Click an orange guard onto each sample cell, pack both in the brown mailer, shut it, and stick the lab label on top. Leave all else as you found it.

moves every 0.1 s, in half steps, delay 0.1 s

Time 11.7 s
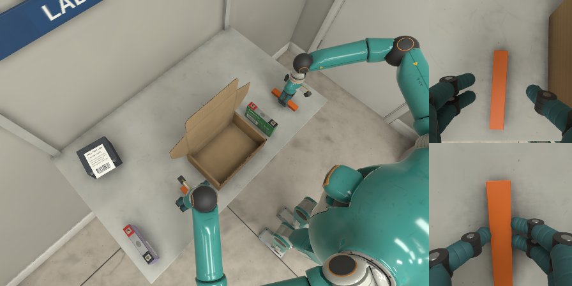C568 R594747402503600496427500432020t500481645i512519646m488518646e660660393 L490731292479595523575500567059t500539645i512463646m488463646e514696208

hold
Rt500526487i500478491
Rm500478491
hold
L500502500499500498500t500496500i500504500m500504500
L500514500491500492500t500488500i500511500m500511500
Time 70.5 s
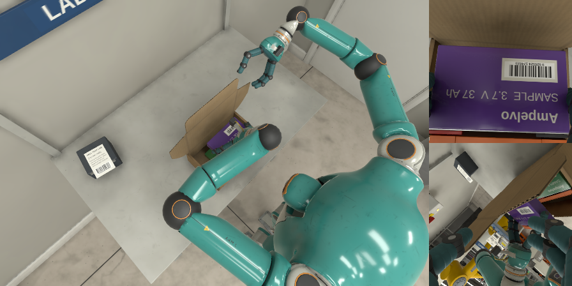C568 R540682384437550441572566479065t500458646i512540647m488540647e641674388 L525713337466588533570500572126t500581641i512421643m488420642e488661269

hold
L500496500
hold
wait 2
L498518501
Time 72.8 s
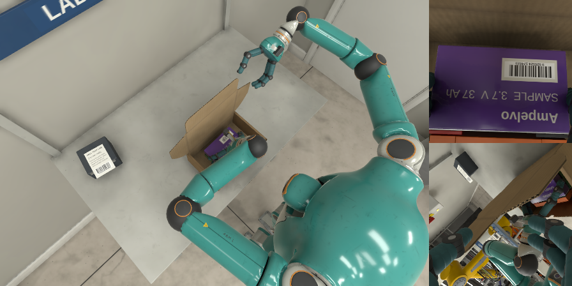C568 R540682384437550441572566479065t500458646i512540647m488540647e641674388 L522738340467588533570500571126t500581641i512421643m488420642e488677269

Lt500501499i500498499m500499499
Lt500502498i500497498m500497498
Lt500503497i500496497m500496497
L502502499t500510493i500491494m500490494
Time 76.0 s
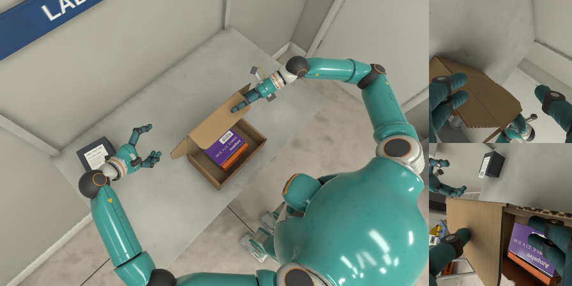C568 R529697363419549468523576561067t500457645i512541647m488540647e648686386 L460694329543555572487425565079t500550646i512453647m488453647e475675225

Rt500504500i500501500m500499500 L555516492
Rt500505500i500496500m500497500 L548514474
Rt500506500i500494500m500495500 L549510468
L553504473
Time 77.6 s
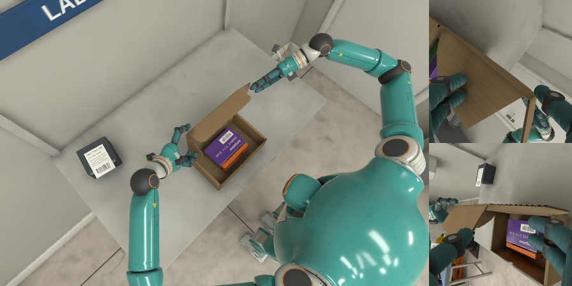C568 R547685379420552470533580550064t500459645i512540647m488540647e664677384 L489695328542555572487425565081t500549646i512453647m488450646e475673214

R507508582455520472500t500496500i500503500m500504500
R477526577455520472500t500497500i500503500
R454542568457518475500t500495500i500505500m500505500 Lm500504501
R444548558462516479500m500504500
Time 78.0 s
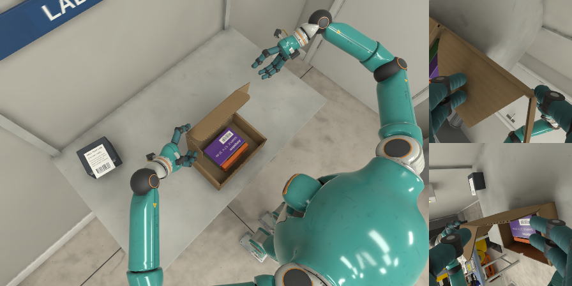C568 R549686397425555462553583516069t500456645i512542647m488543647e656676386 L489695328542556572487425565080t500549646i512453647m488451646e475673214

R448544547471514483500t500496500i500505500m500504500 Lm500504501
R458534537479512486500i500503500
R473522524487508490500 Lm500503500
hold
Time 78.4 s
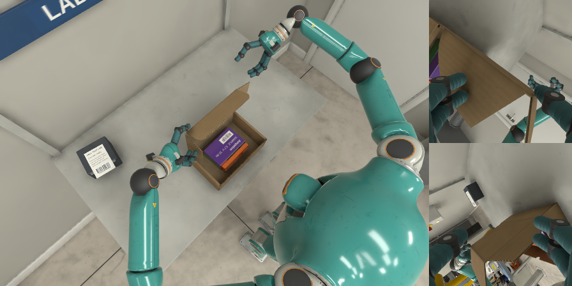C568 R539695407429555456564576491078t500452645i512547647m488547647e638679387 L489695328542556571487426565079t500549646i512453647m488453647e475673214

R497504503 Lm500502500
hold
hold
Lm500501500
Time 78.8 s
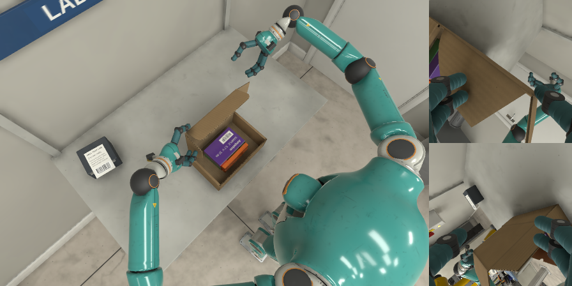C568 R537696408429555456565575488079t500451645i512547647m488547647e635679387 L489695328542555572487425565079t500549646i512453647m488453647e475673214

hold
R501500502
hold
Lm500500499
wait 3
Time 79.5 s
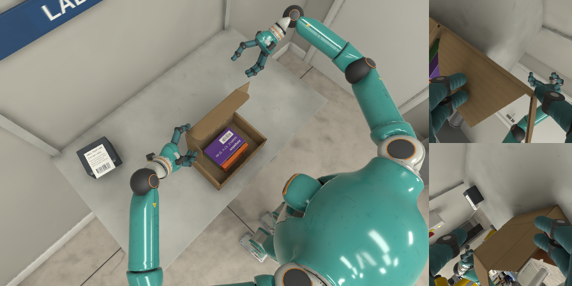C568 R537696408429555456565575488079t500451645i512547647m488547647e635679387 L489695328542555572487425565080t500549646i512453647m488453646e475673214

R496502498 Lm500500501
R482508487497502500500
R466514471497504500500
R464518455
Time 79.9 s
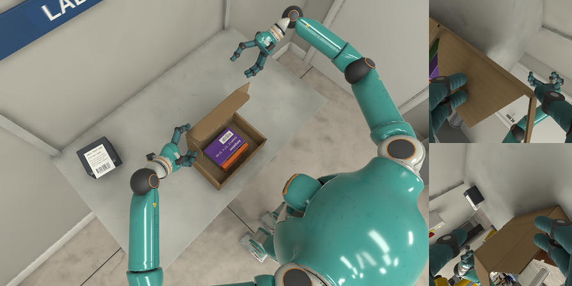C568 R536697407429555456565575487079t500451645i512547647m488547647e634679387 L489695328542555572487425565080t500549646i512453647m488452646e475673214

R472518443
R496516441
R521508447 Lm500502501
R530502451
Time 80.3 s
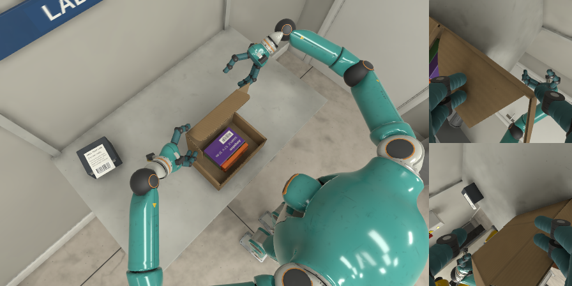C568 R530701396428555457565574486079t500451645i512547647m488547647e637682387 L489695328543555572487426565080t500549646i512453647m488451647e475673214

R525500449
R513494446 Lm500503500
R502488445499500498500 L498502501m500504500
R490484446 L497510500502500499500
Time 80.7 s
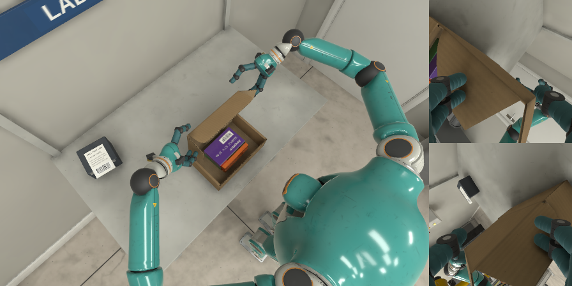C568 R535700385428555457565575487079t500451645i512547647m488548647e647683387 L489695328543556571487426566081t500549646i512453647m488450647e475673214

R483480447 L499516498m500504500
R484486449503496503500e494488502 L516512500503504503500
R492494452509492508500 L534506501505508509500m500503500
R509506457517486512500 L544510491511514517500
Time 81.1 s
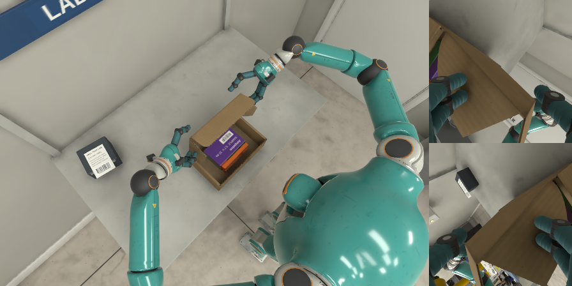C568 R533697374429556457565575488080t500451645i512547647m488551646e647680387 L489697328543555571488425565079t500549646i512453647m488453647e475674213

R521518460521482514500m500496500 L542518479516518523500m500502500
R526524462524480517500 L540524473517518525500
R526528462525480516500m500497501 L537528473516520526500m500500499
R525528464525480516500 L536530474516520526500
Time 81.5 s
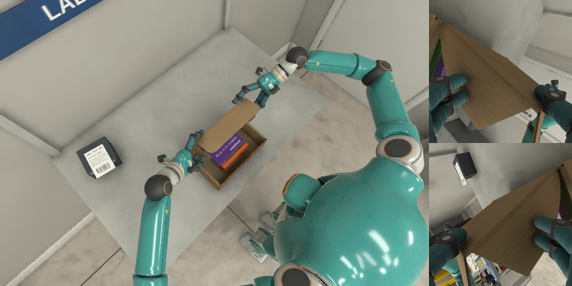C568 R536700365429555457558581508079t500451645i512547647m488548646e651682386 L498700325543555572508419558079t500549646i512453647m488454647e476675209

R524530466525480518500 L534532475516520526500m500499500
R522534470525480518500 L532534476516522526500
R521534472525480516500 L531534478517522525500
R520532474524480514500 L526532479516520523500t500499499
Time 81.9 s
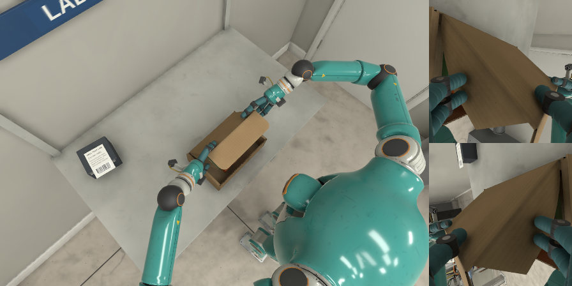C568 R542707358428555457544583533079t500451645i512547647m488548647e657685385 L505707319543555571533417545080t500550646i512452647m488452646e477678203

R518526478523484512500m500498500 L522528480513516523500
R516512495518490501500 L504508476508510514500
R514498512515496490500 L485486471503504503500t500499500e507478471
R511492520515500483500 L480460465495496494500
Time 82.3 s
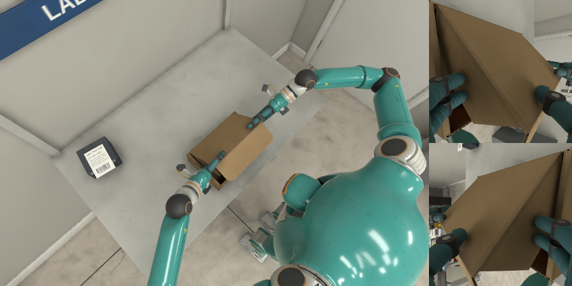C568 R546712355430558458534579551080t500451645i512548647m488549647e661687384 L509712315543555572550419532082t500550645i512451647m488451646e479680198

R510494522516502482500m500500499 L487440462490490488500
R513494523516502482500m500501500 L504426466486484483500
R512492521513502484500 L520420471482482481500t500501500m500499500
R507494512507502489500 L535422482481480479500
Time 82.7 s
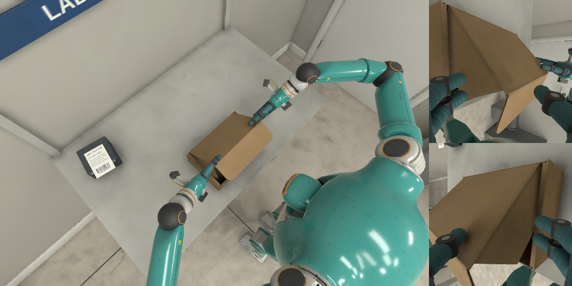C568 R548711359437570466543568559079t500451645i512548647m488547647e659680385 L507701307542556571541418540079t500548645i512452647m488453646e481669191

R503500503503500495500 L545434495482480478500
L554458516486484483500
L559482532490490488500
L556496537494494492500
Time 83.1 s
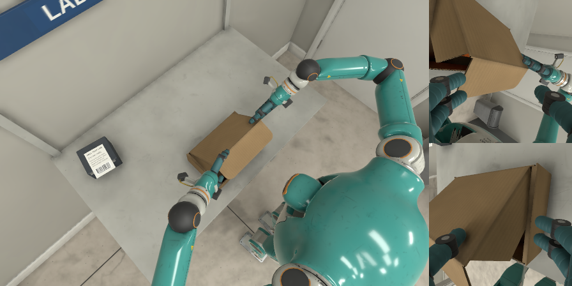C568 R549710361441574469547563562080t500450645i512548647m488548647e658678385 L516687306541559570522420555080t500549645i512452647m488452646e481660192

R500500500 L543500532496496495500
L525500518497496497500
Rt500502501
L500500500502500499500
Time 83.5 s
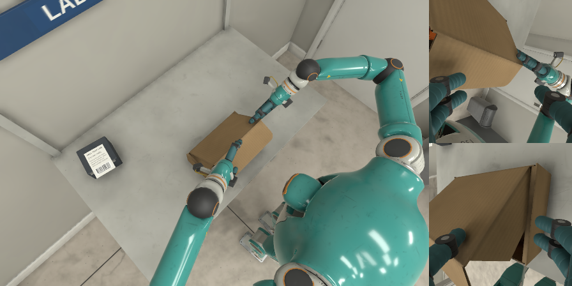C568 R549710361441574469547563561081t500450645i512548647m488548647e658678385 L525687312541560569517421559080t500549645i512452647m488452646e478661202

hold
Rt500502500
hold
hold
Rt500502500 L499502498
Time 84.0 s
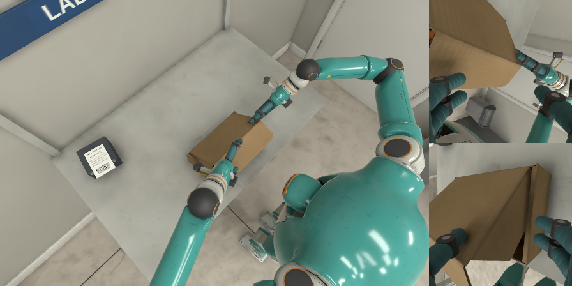C568 R549710361441574469547563561080t500451646i512548647m488548647e658678385 L525687312541559569516421558080t500549645i512452647m488452646e478662202

hold
L500502500
hold
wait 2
R502502499t500503500 L497516497
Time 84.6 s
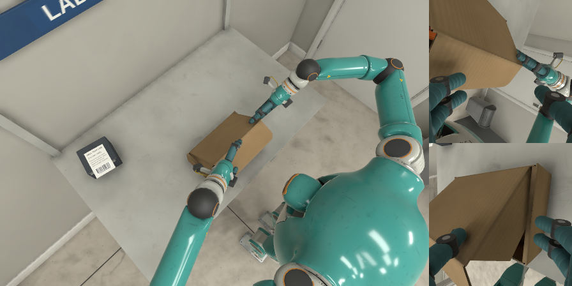C568 R549710361441574469547563561080t500451646i512548647m488548647e658678385 L525687312541559569516421558080t500549645i512452647m488452646e478662202

R502502496 L495530494
R503502495 L495538494500502500500
R503502495 L495538497
R503502495t500501499 L496540501
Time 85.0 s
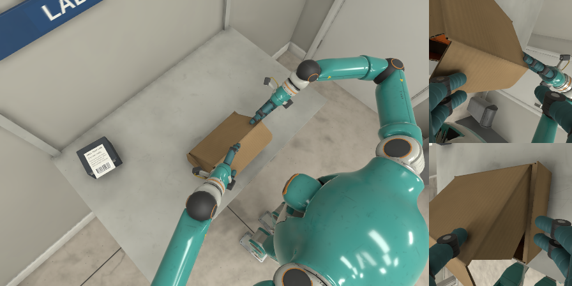C568 R550711360441574469547563561079t500452646i512548647m488548647e658678385 L524693311542559569517421558079t500549645i512453647m488452646e478664200

R503502497 L494540505
R503502497500502500500t500499500 L491538508i500496500
R502502496t500498500 L490536510i500495500
R507510492 L497532505i500494500
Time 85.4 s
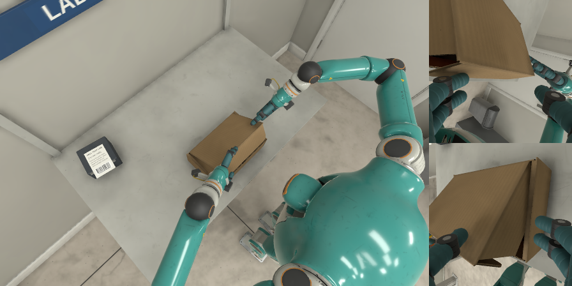C568 R551711359440574469548563561078t500452645i512548647m488548647e659677385 L523701312542559569517421558078t500549645i512456646m488452646e478668200

R510518490t500499500 L502530499i500494500
R511520488 L503530495i500494500
R511522488 L503532495e502504499
R511524488 L505532496
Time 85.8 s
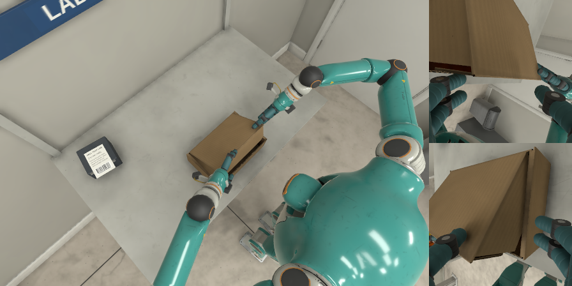C568 R553715357440574469548563561080t500451645i512548647m488548647e661678385 L524708311542560569517421559080t500549645i512452646m488452646e478671200

R510524490 L505530496
R510524490 L505530493
R508524491 L505528491
R507520492t500500501 L505510481i500499500
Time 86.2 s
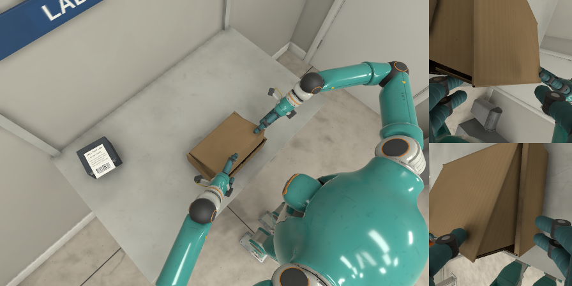C568 R555720355440574469548563561080t500451645i512548647m488548647e663680384 L525714310542559569517421559081t500549645i512450646m488452646e478673199

R505516493 L501488466
R505522493 L495470453i500501500
R507530492 L485460443i500502500
R507532492 L470452437
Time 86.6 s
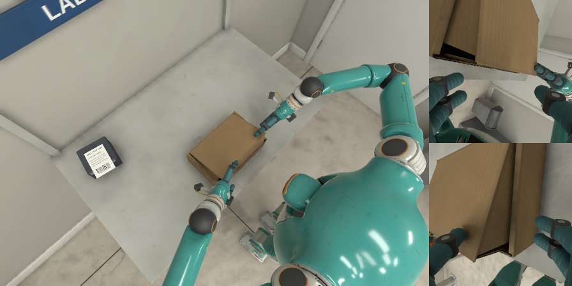C568 R556724353440574469547563561081t500450646i512548647m488548647e664681383 L524711302541559569517421558081t500549645i512450646m488452646e481668192

R505532493t500502500 L459446436i500502500
R503532495500500500500 L454444437
R502530496 L455446441499502498500
R503530497 L464454452
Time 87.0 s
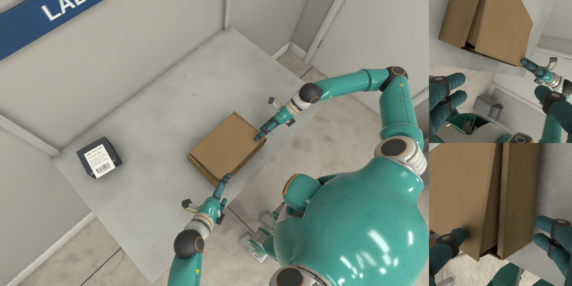C568 R557731352440574469547564561080t500451646i512548647m488548647e666685383 L516700288541560569517421559080t500549645i512451646m488452646e492650177

R502528499 L474466464
R502518499e500502500 L485480481
L495494494
Rt500502499
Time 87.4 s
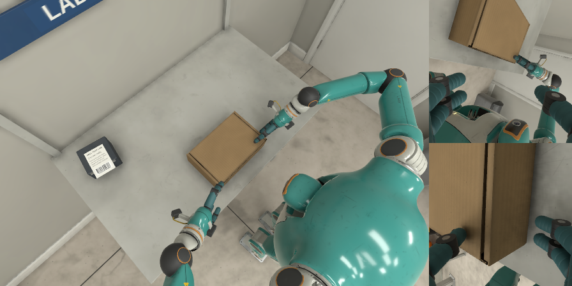C568 R558735352440574469547564561080t500450646i512548647m488548647e666687382 L511693282541560569517421559080t500549645i512452646m488452646e502637172

hold
R500498500t500501500i500496500m500496500 L496500501t500496500i500505500m500504500
R505482503t500500501i500495500 L479506506497494503500t500489500i500512500m500512500
R510464510i500495500m500496500 L459514510494488505500t500489500i500512500m500512500
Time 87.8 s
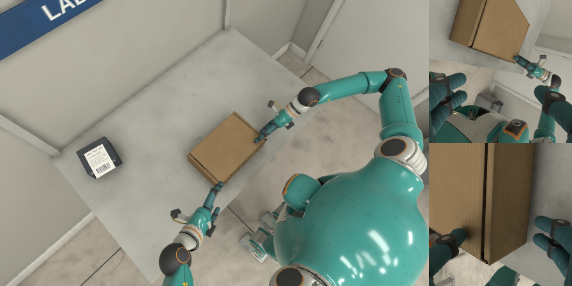C568 R558735352440574469548564561078t500451645i512546647m488546647e666686382 L510694282541560569517421559077t500548645i512454646m488453646e502638172

R513446513507496502500t500499500i500495500m500495500 L434522517493482508500t500491500i500512500m500512500
R511436514512490506500i500495500 L411528523492476509500t500489500i500512500m500512500
R500444510525482508500i500495500m500495500 L389530528492466512500t500489500i500512500m500512500
R488458504536474512500i500495500m500495500 L373532533493458513500t500489500i500512500m500512500
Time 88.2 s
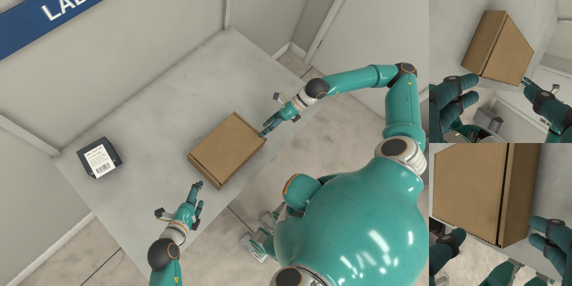C568 R560723355440574472543560567073t500450646i512541647m488541647e669679382 L494699286527566570512425566049t500534645i512469647m488468647e497644174

R480466501544468516500i500495500m500495500 L365530537496454514500t500489500i500505500m500505500
R477470500544468516500i500495500m500495500e487496506 L362526536499450511500t500496500i500505500m500505500e464550532
R477472500544468516500i500495500m500495500e479490506 L361524535503448510500t500496500i500504500m500504500
R478472502544468516500i500495500m500495500 L361522535509446511500t500498499i500503499m500503499
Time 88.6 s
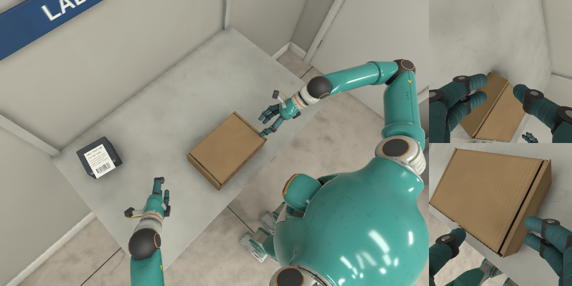C568 R556715355437575481519538590068t500450645i512535647m488536647e666676383 L464704293497569573495427568030t500524645i512477647m488477647e489656179

R480476501544470516500i500495500m500495500 L361530532513444510500t500490497i500507498m500508498
R479472499541472516500i500495500m500494500 L365524529517444512500t500498500i500502500m500502500
R483480498533476512500i500495500m500494500 L384532524518452509500t500494499i500505499m500505499
R487486500525482508500i500495500m500494500 L408540520518460506500t500503502i500498501m500498501
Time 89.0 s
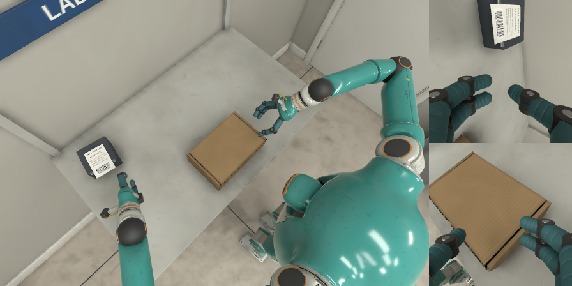C568 R551710355432572490495509599062t500450645i512530647m488530647e662674385 L434710300464560571475420555019t500518644i512482646m488482646e483666188

R496492501514490504500i500495500m500494500 L440546512514472504500
R500496500i500495500m500494500 L468544505508484504500m500497501
Ri500495500m500494500 L488526502
R500500500i500495500m500494500 L498508501501498502500t500501500
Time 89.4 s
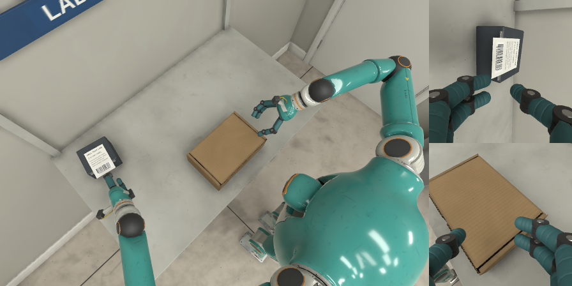C568 R550708355430571492488500599056t500450645i512524647m488523647e661674385 L422719302451554569469416543022t500520645i512481646m488481646e480678194

Ri500495500m500494500 L500502500
Ri500495500m500494500 L500502500
Ri500495500m500494500
Ri500495500m500494500
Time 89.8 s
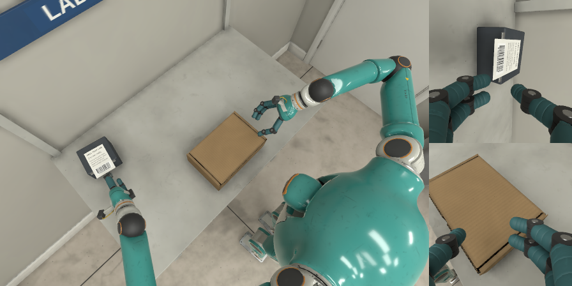C568 R550708355430571492488500599050t500450645i512518647m488516647e661674385 L422720302451553569469415543023t500521645i512481646m488480646e480679194

Ri500495500m500494500
Ri500495500m500494500
Ri500495500m500494499
Ri500495500m500494499
